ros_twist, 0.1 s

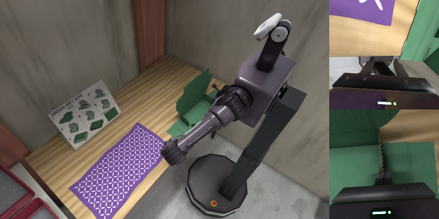R 335 -267 798, 40 -2 -92, -6 -100 0, 3. L 247 240 782, 4 -45 -89, 9 -89 45, 55. Base. Camera -83 854 2073, 40 -50 -77, -77 -64 1

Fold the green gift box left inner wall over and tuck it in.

right_twist: {linear: {x: 0.000, y: 0.000, z: 0.000}, angular: {x: 0.00, y: 0.00, z: 0.00}}
right_gripper: {position: 0.004}
left_twist: {linear: {x: 0.002, y: -0.004, z: -0.036}, angular: {x: 0.00, y: 0.00, z: 0.00}}
left_gripper: {position: 0.055}
cmd_vel: {linear: {x: 0.000, y: 0.000}, angular: {z: 0.00}}
